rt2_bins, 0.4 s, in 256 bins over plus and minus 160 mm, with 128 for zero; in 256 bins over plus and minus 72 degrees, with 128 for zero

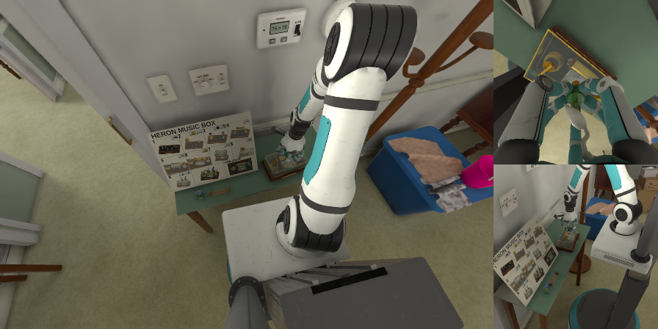R 431 -128 132, 0 0 -100, -15 -99 0, 28, tips 0 -22 145, 21 -7 145, 13 18 145, -13 18 144, -20 -7 145. Camera 5 172 915, 46 -10 -88, -21 -98 0

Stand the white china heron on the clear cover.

0 128 128 122 128 128 128 234 128 128 128 128 128 127 128 128 128 128 128 129 128 128 128
